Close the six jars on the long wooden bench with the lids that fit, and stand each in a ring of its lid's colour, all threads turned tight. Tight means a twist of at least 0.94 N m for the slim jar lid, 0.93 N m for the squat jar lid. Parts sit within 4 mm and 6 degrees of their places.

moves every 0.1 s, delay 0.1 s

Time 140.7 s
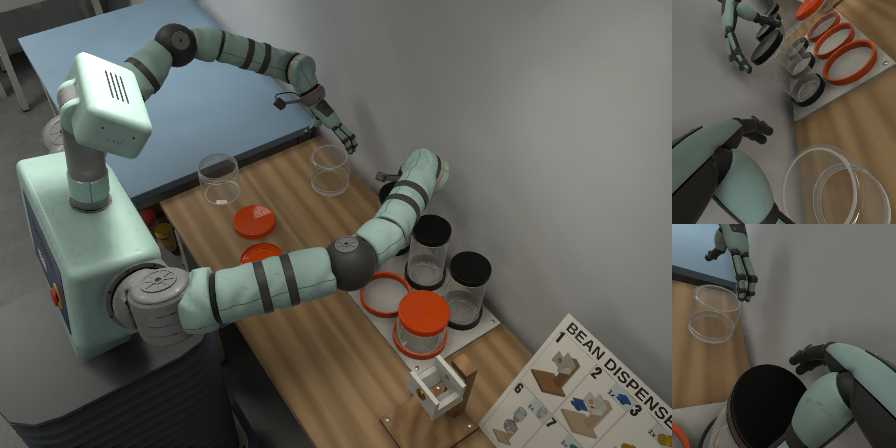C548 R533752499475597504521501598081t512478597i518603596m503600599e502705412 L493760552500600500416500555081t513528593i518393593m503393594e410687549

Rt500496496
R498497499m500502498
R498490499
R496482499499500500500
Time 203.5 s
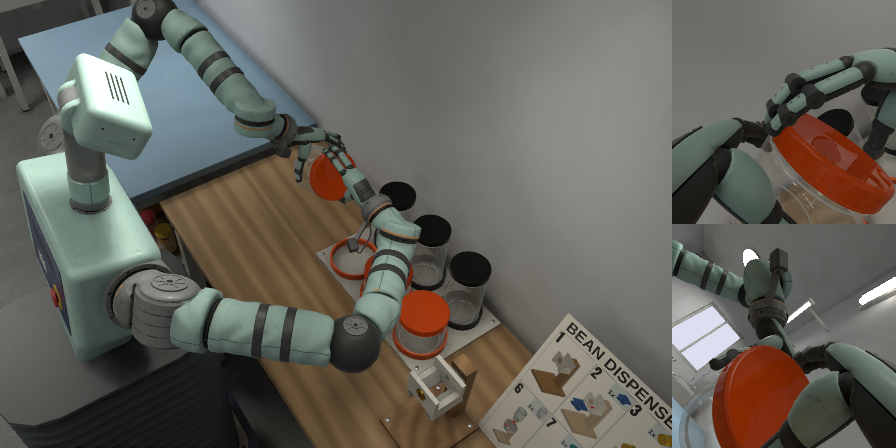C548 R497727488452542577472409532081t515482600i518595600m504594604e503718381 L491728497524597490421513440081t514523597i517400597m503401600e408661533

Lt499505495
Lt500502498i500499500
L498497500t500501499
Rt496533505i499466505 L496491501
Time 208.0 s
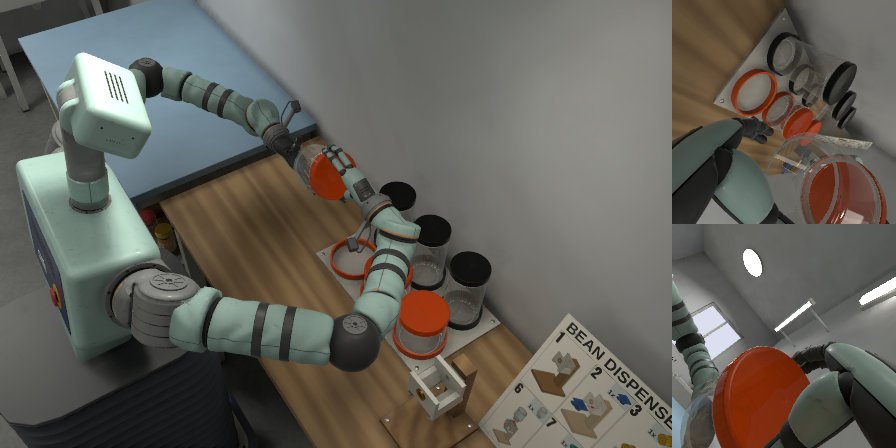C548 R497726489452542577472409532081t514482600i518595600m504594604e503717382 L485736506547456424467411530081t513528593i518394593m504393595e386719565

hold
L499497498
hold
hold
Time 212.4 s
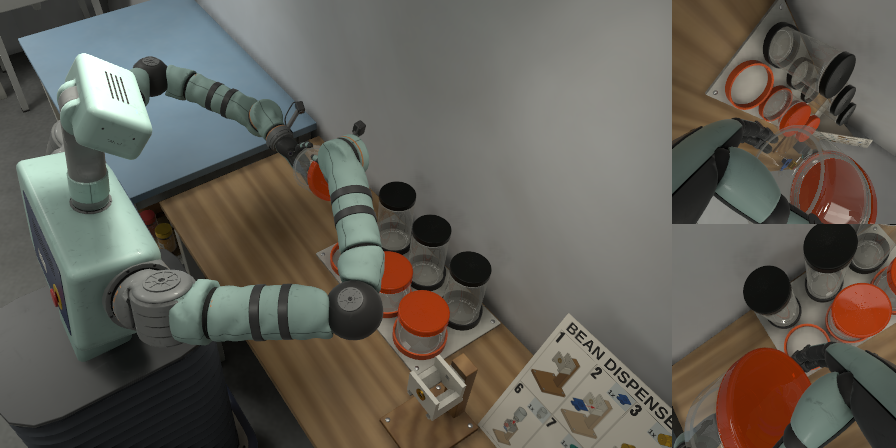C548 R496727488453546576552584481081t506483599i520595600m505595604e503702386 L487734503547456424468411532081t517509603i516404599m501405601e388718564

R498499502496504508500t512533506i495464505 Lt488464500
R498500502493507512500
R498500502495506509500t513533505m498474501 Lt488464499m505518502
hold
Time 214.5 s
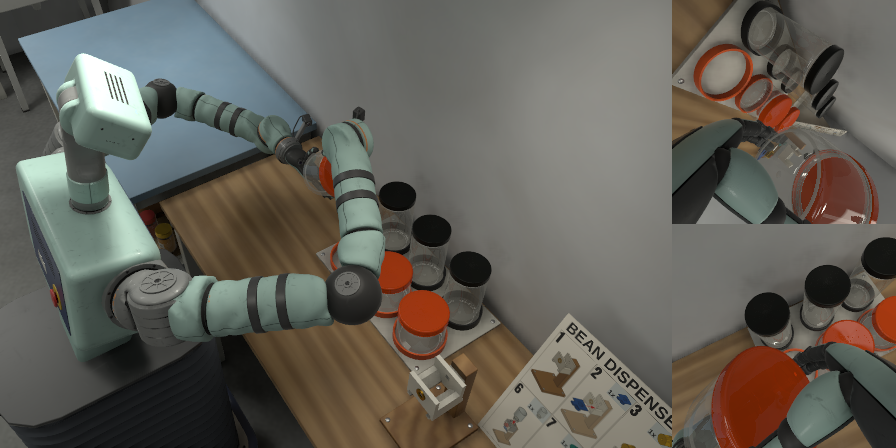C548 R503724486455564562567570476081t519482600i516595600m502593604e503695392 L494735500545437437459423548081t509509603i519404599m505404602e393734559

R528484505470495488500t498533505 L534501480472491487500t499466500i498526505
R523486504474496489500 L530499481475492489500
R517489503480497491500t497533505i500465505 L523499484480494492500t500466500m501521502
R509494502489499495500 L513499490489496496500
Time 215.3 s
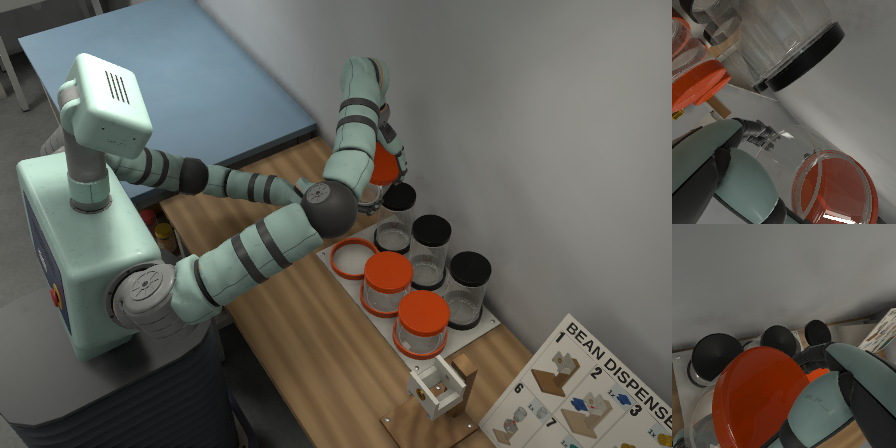C548 R518717487468594514583535456081t515482600i518595600m503594604e494680419 L512735492533407485438466571081t510509603i519404599m505404602e409763526

Rt496533505i499464505 Lt500491501i499506502m500505501
Lt499500500i500499500m500499500
Lt499500500i500499499m500499499
Lt499501500i500499499m500499498
Lt500500501i500499499m500498498
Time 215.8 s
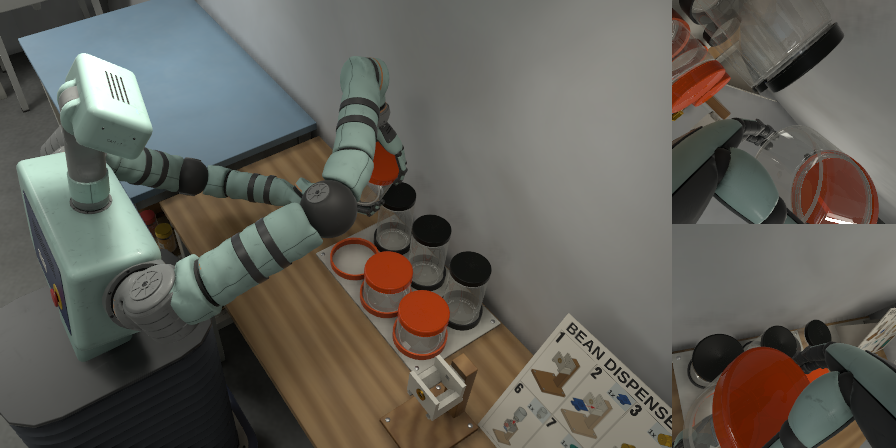C548 R518717487468594515582535455081t514482600i518595600m503594604e494680419 L512735492533407485438466571081t510514601i519402598m504402601e409763526

Lt501501500i500495496m500495496
Lt502508496i499489492m500489491
Lt505515488m500489491
Rt496533505m502476501 Lt502515488m499493495
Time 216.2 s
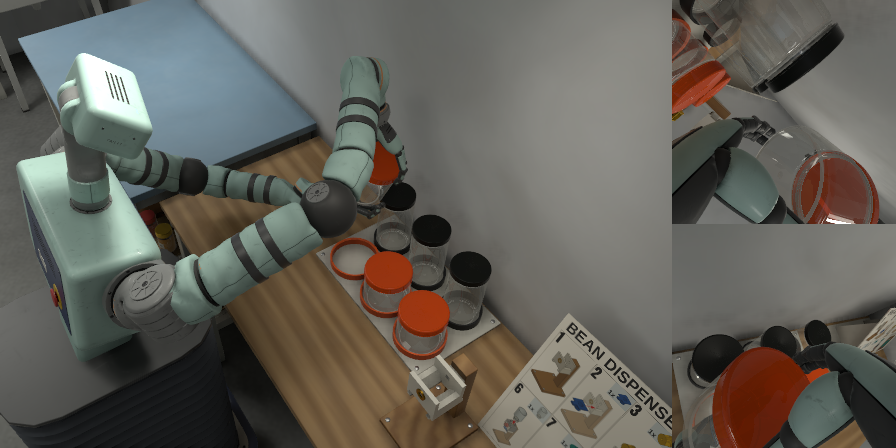C548 R518717487468594515582535455081t514482600i518595600m503594604e494680419 L512735492533407485438466571081t511520599i519394592m504394594e409763526

Lt499506494m499499499
Lt499501499i499500500m499502502
Lm500504503
Lt501499501
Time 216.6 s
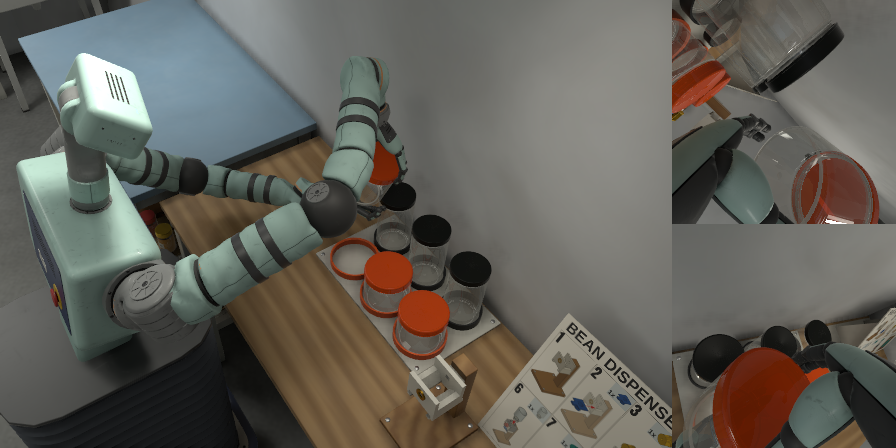C548 R518717487468594515582535455081t512482600i518595600m504594604e494680419 L512735492533407484438466571081t512529592i518390590m503391592e409763526

Li500502502
Li500503503
hold
hold
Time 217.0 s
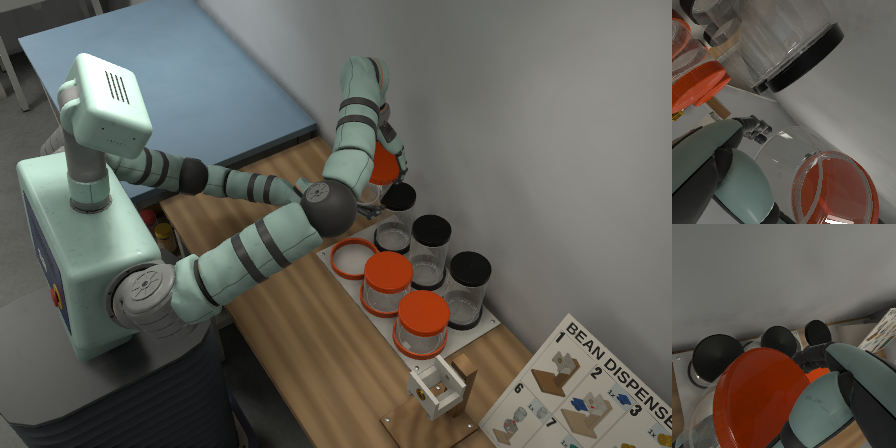C548 R519717487468594515582535455081t512482600i519595600m504594604e494680419 L512735492533407484438466571081t513528592i518392592m504394594e409763526

L498499500
L496506501i500501500
L493514502501502500500
L492514500504511501500
Rt499533505 L490509501508520503500
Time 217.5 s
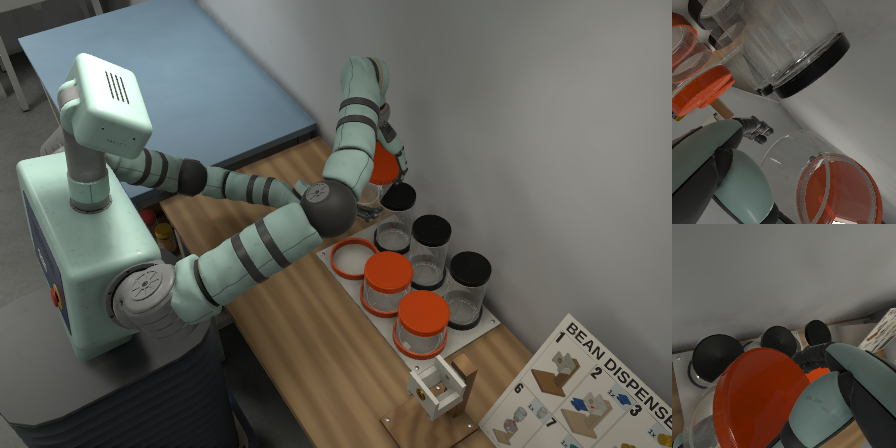C548 R519717487468594515582535455081t512482600i519595600m504594604e494680419 L511739492533407484439466571081t513528592i518394593m504394594e408764526

R500495499 L483497510512525508500
R500492498500498499500 L474485520516527513500e498448550
R497491497501492495500 L465477530518524518500e486437556
R494493497501486492500 L459474538519520523500
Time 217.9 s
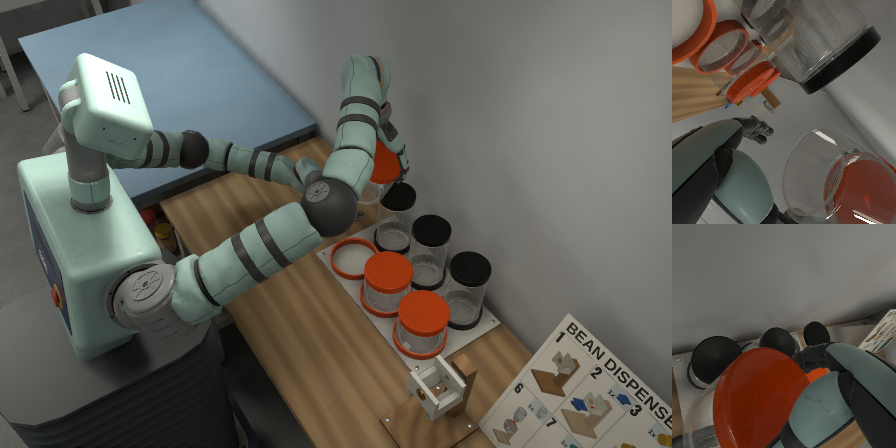C548 R519716487469594514583534456081t512482600i519595600m504594604e493679419 L504739496534416457471448580081t513528592i518394593m504394594e408749542

R490498496500484491500 L456474541520515526500
R487506496500484491500e509513489 L456475543521510528500
R487517495500486492500t500533505e511520489 L457477545520504529500
R489526496500489493500 L459479545519500530500
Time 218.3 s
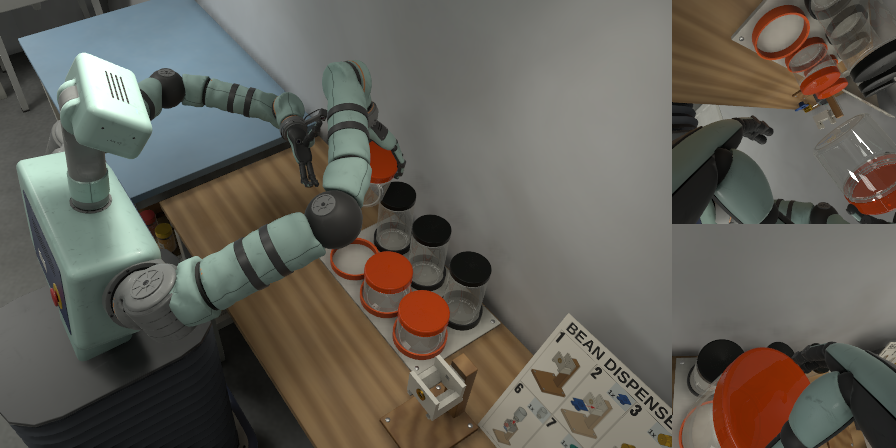C548 R516716486479597509595523477081t512482600i519595600m504594604e496682413 L486731513548449428514424564081t513528592i518394593m504394594e394720561

R491532497499491495500 L460480545518496530500
R492532497499492496500 L460478546518492529500e467453501
R492533497499493496500 L459479545517488528500e467459497
R493532497499494496500 L459479543515485527500
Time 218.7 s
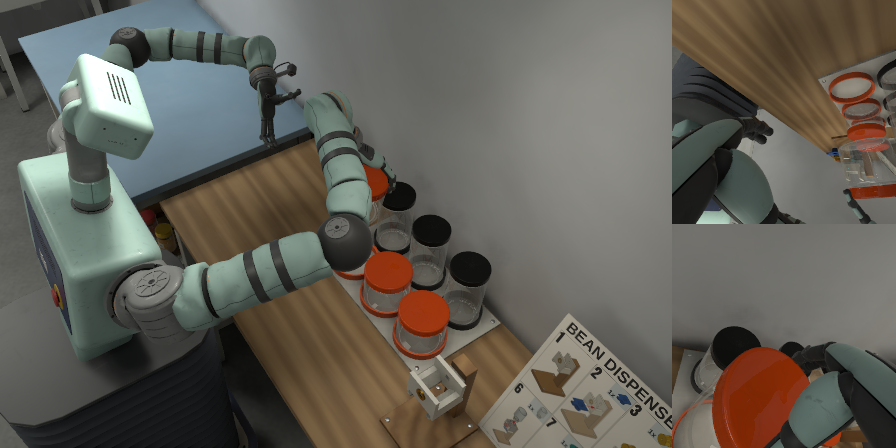C548 R512730485487599505599514491081t513482600i519595600m504594604e500690409 L469724533566495425546423545081t513528592i518394593m504394594e377697566

R494533497499494496500 L462481539514482527500
R494534498499494495500 L466483535513479526500
R495534498499493494500e504528499 L470484529512476525500
R495533498499492494500 L473486523511475523500
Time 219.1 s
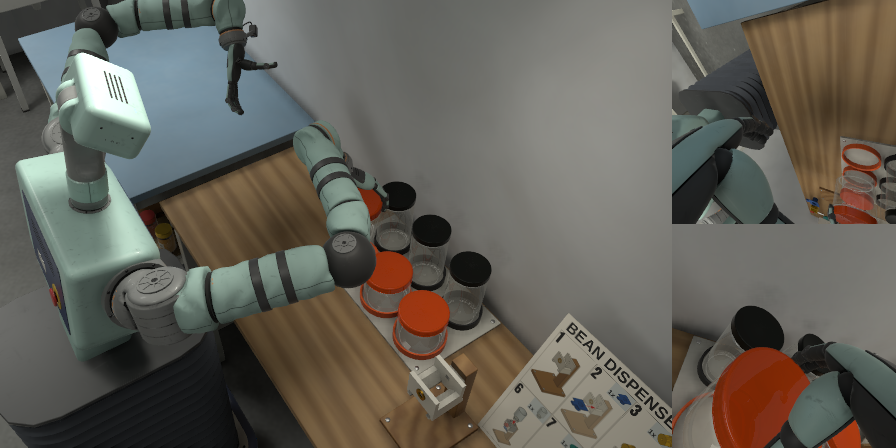C548 R509746484494600502600506501081t513482600i519595600m504594604e502700408 L452718552577538449562437546081t513528592i518394593m504394594e363685564

R497529497499493495500 L480489514510476519500
R498524498499495496500 L487491507508479515500
R499517499 L492494502505485510500
R499510499 L495497500503491506500
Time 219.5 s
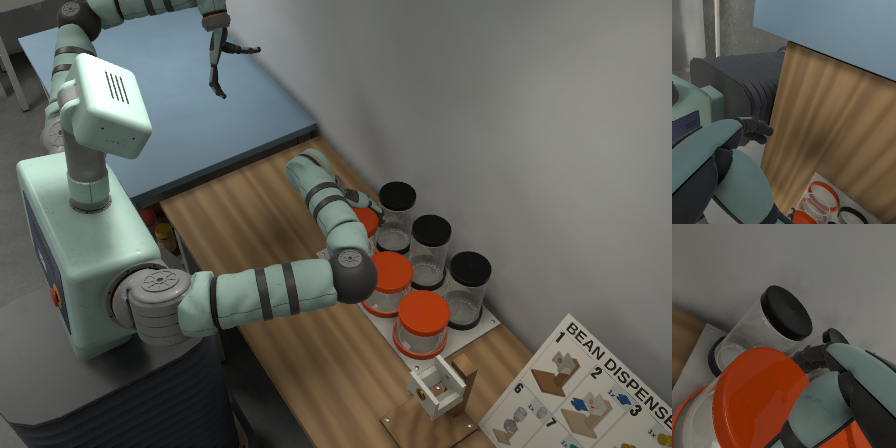C548 R508759483502600500599498511081t513482600i519595600m504594604e503710408 L443714561574565483560448560081t513528592i518394593m504394594e357681561

hold
hold
R500498498 L500498498500500500500
Rt500533505m501476501
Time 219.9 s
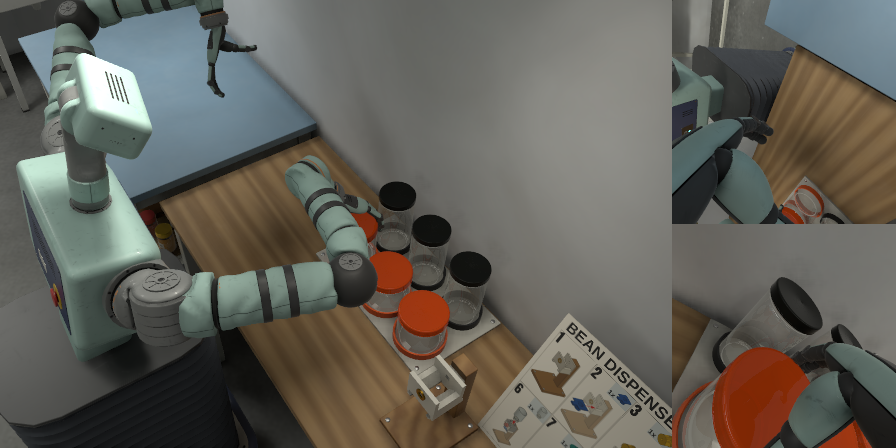C548 R508762484502600500599498511081t513482600i519595600m504594604e503712408 L442714562571570491558449564081t513528592i518394593m504394594e356680561

hold
hold
hold
R500498498 L500498497
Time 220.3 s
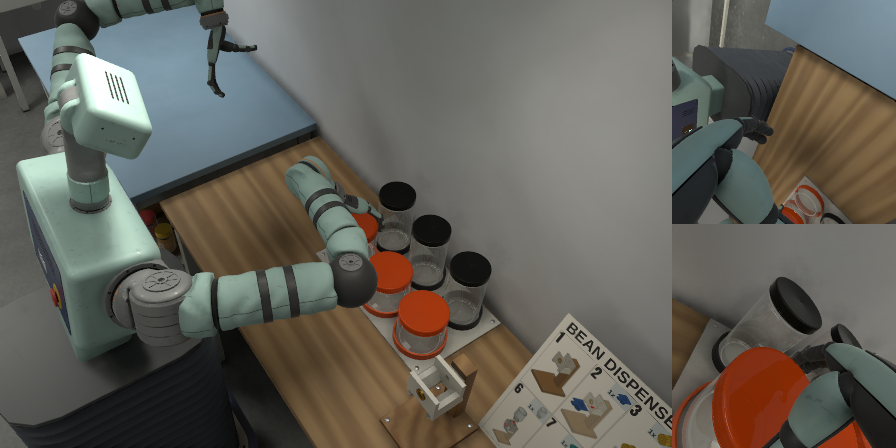C548 R509762483502600500599498511081t514482600i518595600m504594604e503712408 L442714562571570491558449564081t513528592i518394593m504394594e356680561

hold
hold
hold
R501503498501500499500
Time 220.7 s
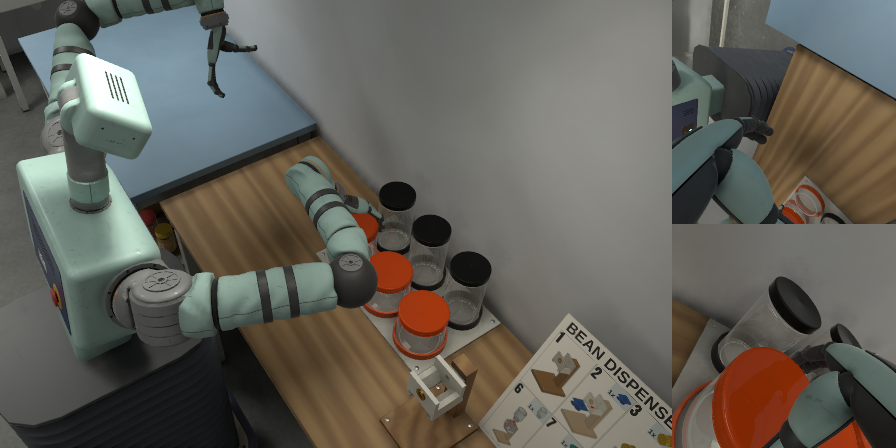C548 R509762483502600500599498511081t514482600i518595600m504594604e503712408 L442714561571570491558449564081t513528592i518394593m504394594e356680561

R501508498
R500509498501500499500
R500508499
R499508499
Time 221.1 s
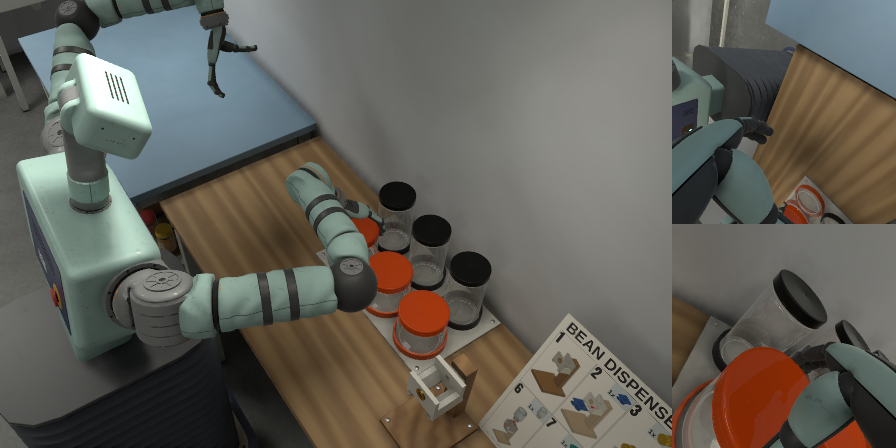C548 R509766483503600501599497511081t514482600i518595600m504594604e503714407 L442714561571570491558449564081t513528592i518394593m504394594e356680561

R499507499
R500506499
R500505498
hold
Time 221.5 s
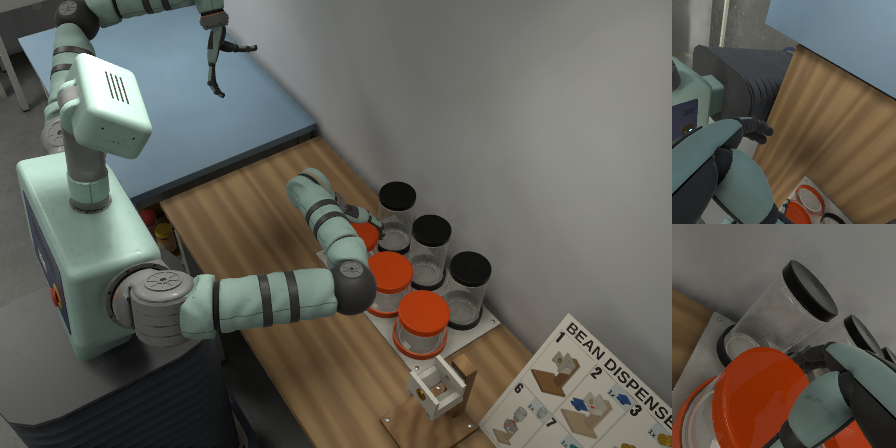C548 R509770483503600502599497511081t514482600i518595600m504594604e503716407 L442714561571570491558449564081t513528592i518394593m504394594e356680561

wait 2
Rt500525506i498473505m501482502
Rt499508503i499491503m500494501
Rt500499500i500501500m500501500
Rt500499499i500501499m500501499
Rt499499499i500501499m500501499
Rt497499498i500500499m500501498
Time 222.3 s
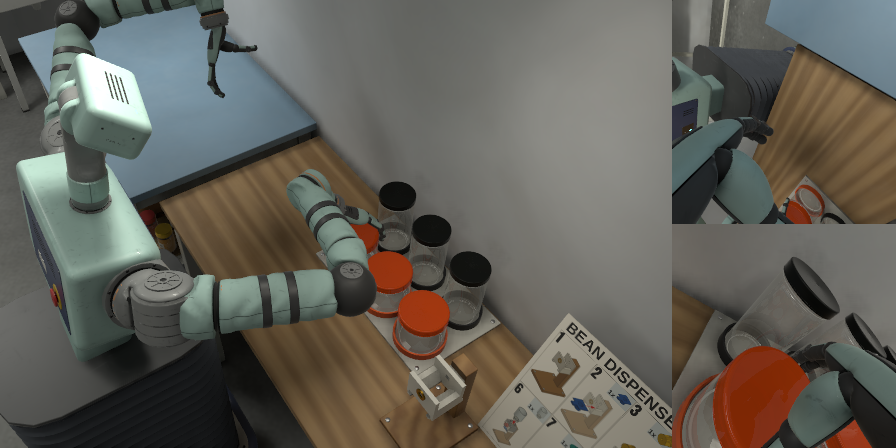C548 R509770483503600502599497511081t515479599i518599599m504596603e503717407 L442714561571570491558449564081t513528592i518394593m504394594e356680561

Rt499497497i500504496m500506495
Rt500492493i500511491m500513489
Rt498493494i499511492m500510492
R499499499t499496497i499505497m500505496
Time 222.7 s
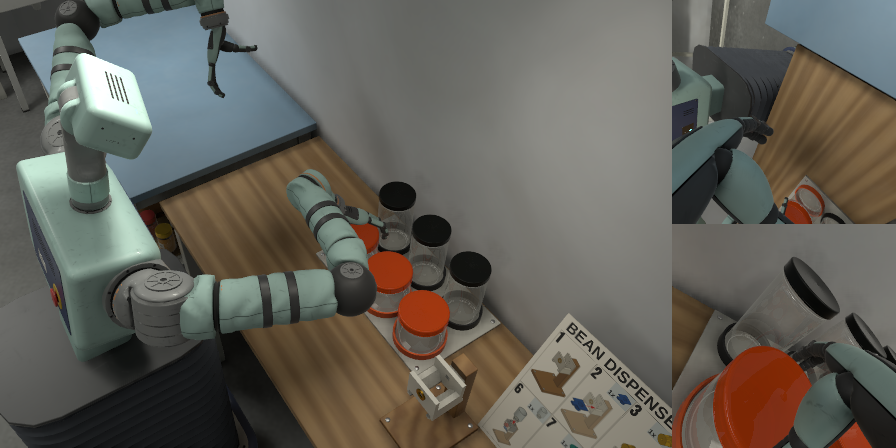C548 R509770483503600502599497511081t513473594i518606593m504605596e503717407 L442714561571570491558449564081t513528592i518394593m504394594e356680561

R499498499t500501500i500499502
R500490499t501501501i500497503
R499480498500499500500
R494467495501496500500m500499500
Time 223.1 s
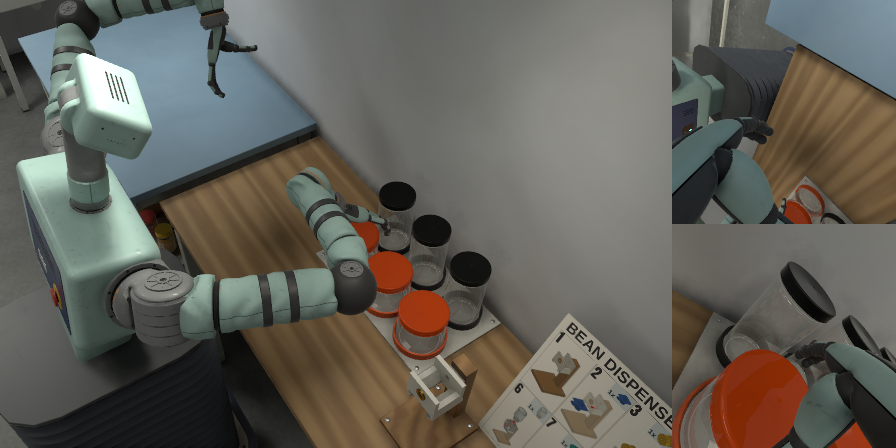C548 R509768483503600502599497512081t513472592i518607593m504607594e503716407 L442714561571570491558449564081t513528592i518394593m504394594e356680561

R488457492502494499500
R478455485501494499500
R469457479499495500500
R465459476
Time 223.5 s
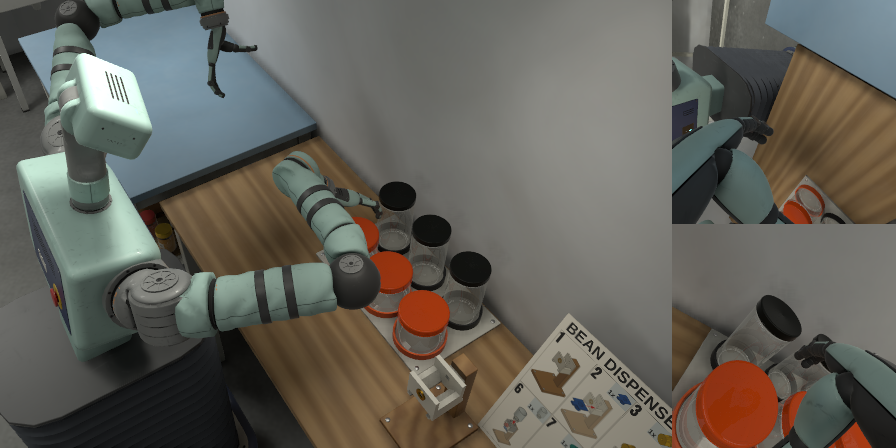C548 R502750478504600504598495520081t513472593i518606593m504606594e504705403 L442714561571570491558449564081t513528592i518394593m504394594e356680561

R464461477498501500500
R467465479498503501500
R473469482499505501500
R482479487499506501500
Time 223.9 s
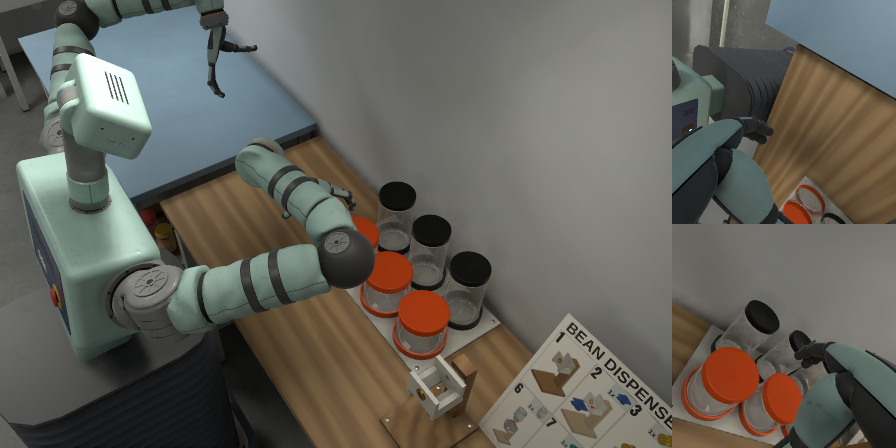C548 R488734469504600502598495518081t513472593i518606593m504606594e501687399 L442714561571570491558449564081t513528592i518394593m504394594e357680561

R490489492500506501500
R496495496500504501500
hold
hold
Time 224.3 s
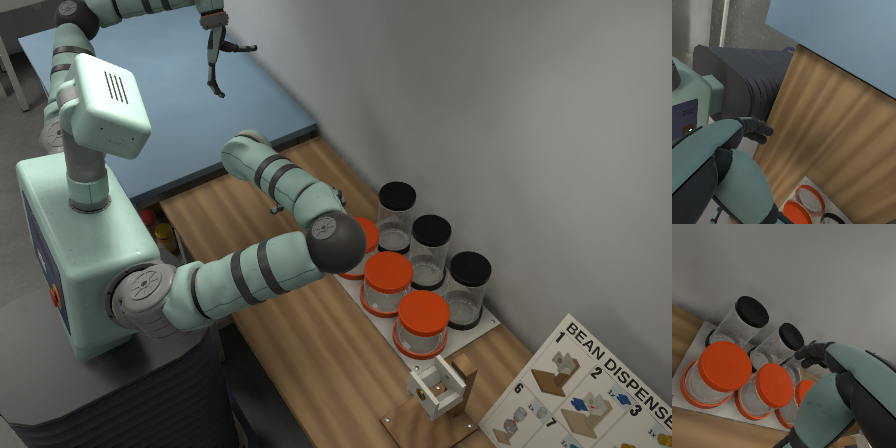C548 R484730467504600502599496511081t513472593i518606593m504606594e497678399 L442714561571570491558449564081t513528592i518394593m504394594e357680561

hold
hold
hold
hold
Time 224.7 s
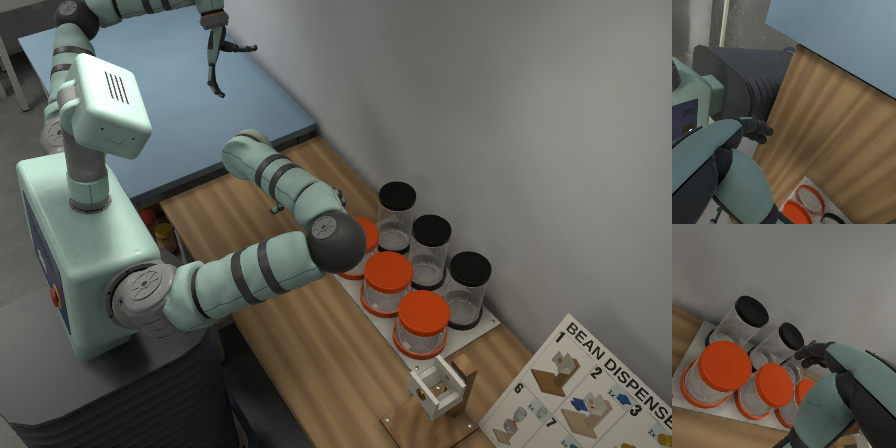C548 R484730467504600502599496511081t513472593i518606593m504606594e497678400 L442714561571570491558449564081t513528592i518394593m504394594e357680561

hold
hold
hold
hold
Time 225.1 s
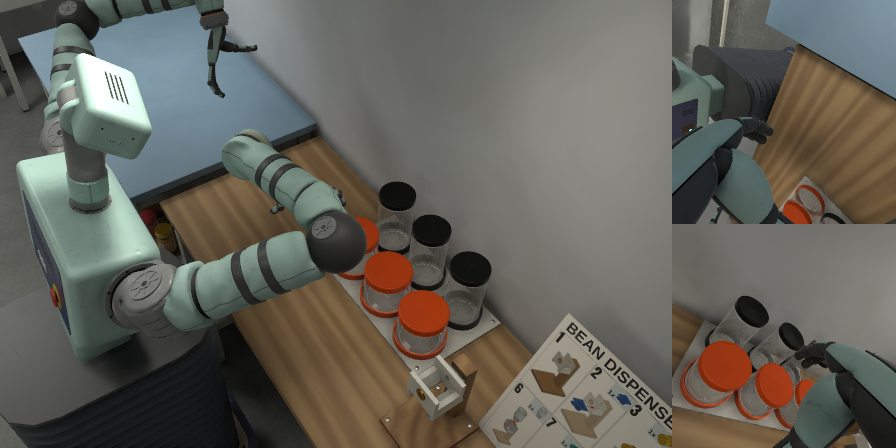C548 R484730467504600502599496511081t513472593i518606593m504606594e497678400 L442714561571570491558449564081t513528592i518394593m504394594e357680561

done
